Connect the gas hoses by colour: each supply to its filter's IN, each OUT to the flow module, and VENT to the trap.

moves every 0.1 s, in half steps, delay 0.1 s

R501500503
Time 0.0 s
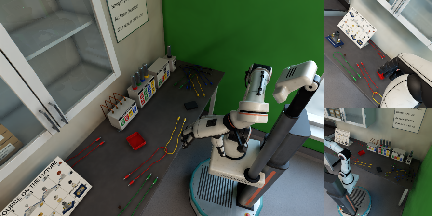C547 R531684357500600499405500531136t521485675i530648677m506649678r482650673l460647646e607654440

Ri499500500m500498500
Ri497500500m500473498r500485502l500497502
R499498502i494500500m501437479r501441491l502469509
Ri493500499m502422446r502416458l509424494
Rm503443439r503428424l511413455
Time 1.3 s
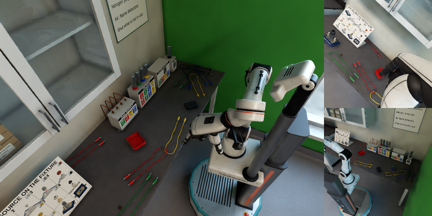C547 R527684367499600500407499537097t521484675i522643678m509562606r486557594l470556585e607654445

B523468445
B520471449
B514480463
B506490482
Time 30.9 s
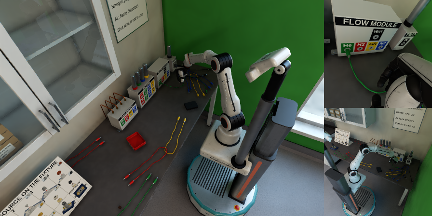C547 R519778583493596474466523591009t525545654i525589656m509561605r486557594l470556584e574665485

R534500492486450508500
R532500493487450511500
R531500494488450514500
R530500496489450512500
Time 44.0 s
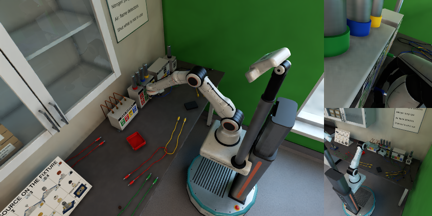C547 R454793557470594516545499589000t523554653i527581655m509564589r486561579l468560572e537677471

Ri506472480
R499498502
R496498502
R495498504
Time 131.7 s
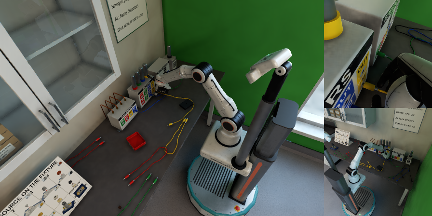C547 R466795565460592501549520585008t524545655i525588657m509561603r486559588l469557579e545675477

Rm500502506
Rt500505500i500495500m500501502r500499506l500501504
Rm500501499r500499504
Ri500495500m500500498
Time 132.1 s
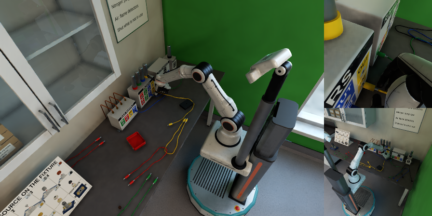C547 R466795565461592501549521585003t524549655i525585657m509562607r486557593l470555584e545675477

Rt501503500i501495500m500500499
Ri501495500
Rt500503500i501495500
Rt500504500i501494500
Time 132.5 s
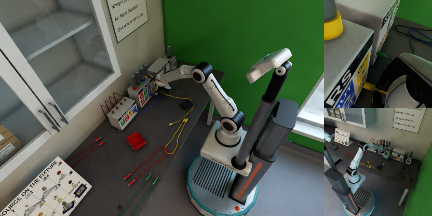C547 R466795565461592501549521585000t525552655i526580657m509562606r486557594l470556585e545675477

Ri500494500
Rt500504499i500499499
Rt501511495i502489494m500500498r500500499l501500499
R501498498t504524486i505477484m500500495r500500496l501500496
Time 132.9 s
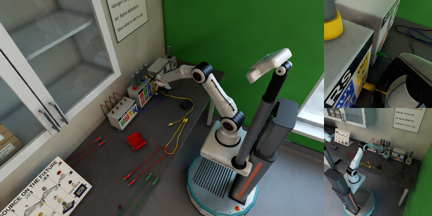C547 R466795565461592501549521585000t524555655i527577657m509562605r486557594l470556585e545675477

Rt506533478i507468476
R498496499i507468476m500500495r500500496l501501496
R490492501m500500495r500500496l501501496
R483490502t504529482i506471480r500500496
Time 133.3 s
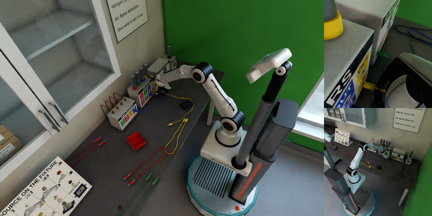C547 R466795565461592500549521584000t525557653i527576655m509562600r486557589l470556580e545675477

R476490502t505531480i507469478m500500496r500501496l500501497
R469492501t505531481m500500496r500501496l500501497
R464492503m500500496r499501496l500501497
R465492505i507469479m500500496r499501496l500501497
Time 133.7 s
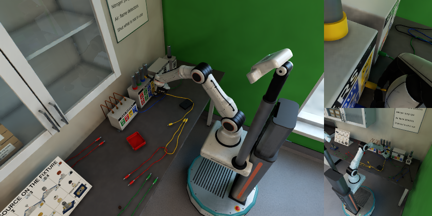C547 R464795565461592501551521584000t525558652i527576655m509562594r486558583l470558575e544676477

R468490507m500501496l500501497
Rr500502498
R475486504m500502498r500502498
Rl500501499
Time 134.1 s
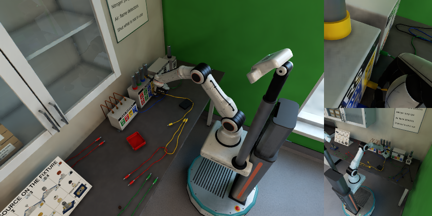C547 R463795565460592500551522583000t524562652i527575655m509563590r486560580l469559573e543677478

Rm500501499r499502499
Rt506527481i507469478
hold
Rt507528480i508468477
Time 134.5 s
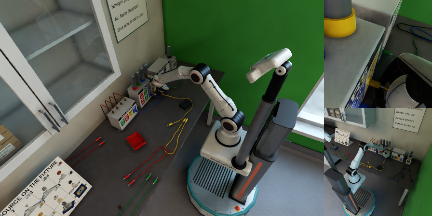C547 R462796565460592500550522584000t523563653i527575656m509564589r485561579l469560572e542678478

Rt508528479i508467475
R499480502t507525482i507470478m500499501r500500501l501499501
R519482504t505509492i503486489m500497505r500500504l502497504
R528482504t503489501i500505498m500499509r500497507l501498507
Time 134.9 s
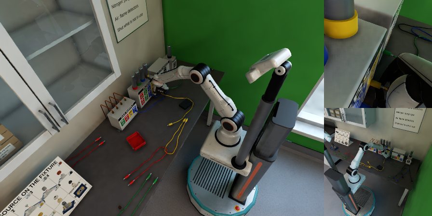C547 R462796565460592499549522584000t522562654i527575657m509563590r486561581l469559573e543677478

R521482503t502483502i498513499m500499509r500497511l501498507
R513466501i496514500m499500511r500497509
R516452493t500490501i497512501m499500511r500499506l500500502
R524438486i499503500m500500504r500500503l500500502
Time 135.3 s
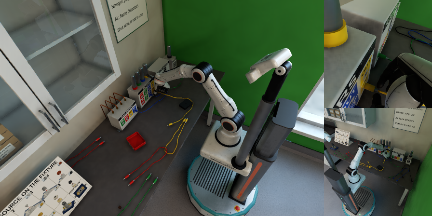C547 R466791566460592501549521585007t524546655i525588656m509562602r486557592l470557580e545674477

R534432480t500499499m500500502r500500502l500500502
R531446481i500497500l500500502
R515476490t500501500l501500502
hold
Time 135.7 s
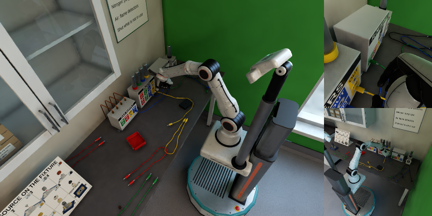C547 R472778562460592501549520585009t524544654i525589657m509561605r486557594l469557583e553666471

R500500500l501499501
Rl500499501
B497503500
B489512500
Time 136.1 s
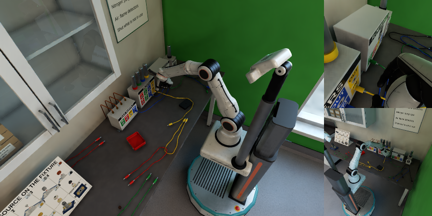C547 R472779562461592500549521585009t524545655i525589657m509561605r486557594l469556584e553666470

B478524500
B470533500
B466537500
B467536500
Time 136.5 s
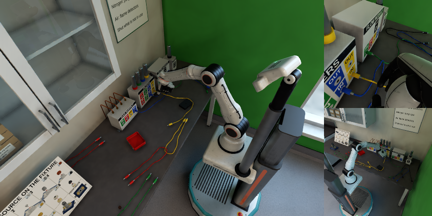C547 R475779544461592500549521585009t524545655i525589657m509561605r486557594l469556584e557666453

B474529500
B484518500
hold
hold
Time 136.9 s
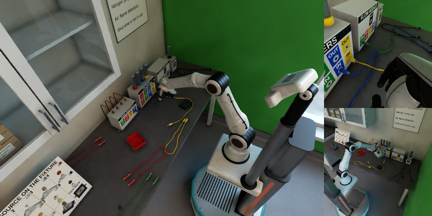C547 R478778532461592501549520585009t524545655i525589657m509561605r486557594l469556584e559666442

hold
hold
hold
R512484479497494501500
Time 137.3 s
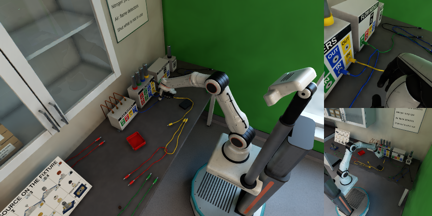C547 R477779534461592501549521585009t524545655i525589657m509561605r486557594l469556584e559666442

R524470458495486502500
R536452437493478505500
R542444422488472505500
R544440415488468505500
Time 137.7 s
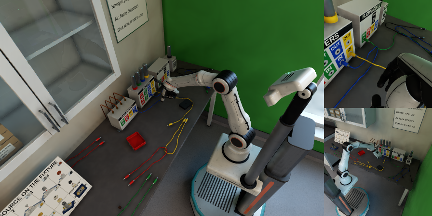C547 R483772523459591492538525589009t524545655i525589657m509561605r486557594l469556584e567660436

R545442413489464503500
R545446408488462505500
R542452406488458505500
R533466410492456509500
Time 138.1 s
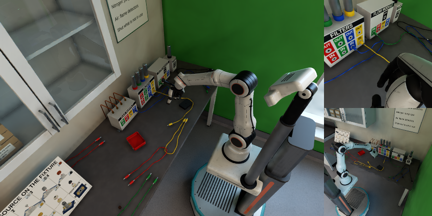C547 R494758500461588473509533594009t524545655i525589657m509561605r486557594l469556584e587651418

R525480415498452515500
R524490429505454516500
R526492439510456515500
R523506456515462513500
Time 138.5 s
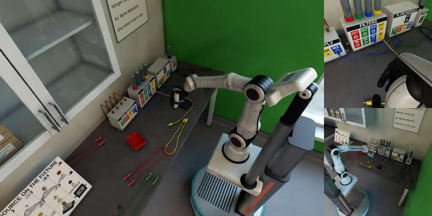C547 R499755483464586464473527592009t524545655i525589657m509561605r486557594l469556584e599650407

R519524474518470513500
R516536484519474511500
R511540493518480505500
R505544503512488502500
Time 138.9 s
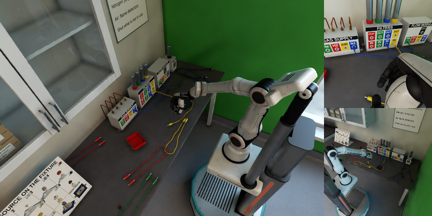C547 R502761479464588469455513588009t524545655i525589657m509561605r486557594l469556584e601650404

R501550507511492501500
R499552506511494501500
R500550504511494501500
R501550503509494500500
